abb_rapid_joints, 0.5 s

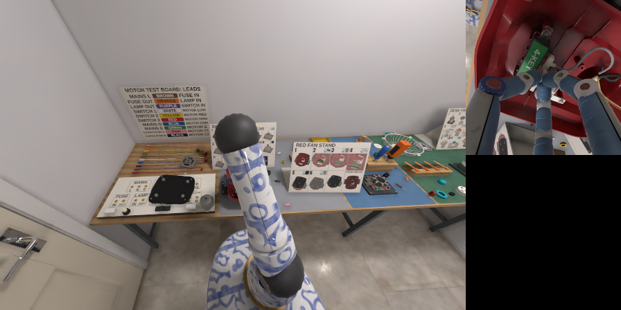R joints -19 35 -31 118 28 33 -17, 459 -55 905, 0 -3 -100, 97 -24 1, 1, tips 0 -12 146, 5 4 145, -6 4 145. Torso joints 586. Base. Head -15 45. Camera 19 130 1612, 68 -18 -71, -26 -97 0
MoveAbsJ [-18.8,34.7,-30.6,118.5,27.9,33.4,-17.0], vmax, fine, tool0;
g_MoveTo 0.7;
Set_thumb [0.0,-11.6,145.9];
Set_index [5.2,3.8,145.4];
Set_middle [-5.6,4.2,145.3];
Set_torso [585.5];
Set_base [0.0,0.0,0.0];
Set_head [-15.1,45.1];

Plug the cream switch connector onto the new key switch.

MoveAbsJ [-18.3,35.5,-29.9,118.6,28.4,32.4,-17.3], vmax, fine, tool0;
g_MoveTo 1.1;
Set_thumb [0.0,-12.7,145.9];
Set_index [6.4,4.1,145.5];
Set_middle [-6.8,4.9,145.4];
Set_head [-14.9,45.0];
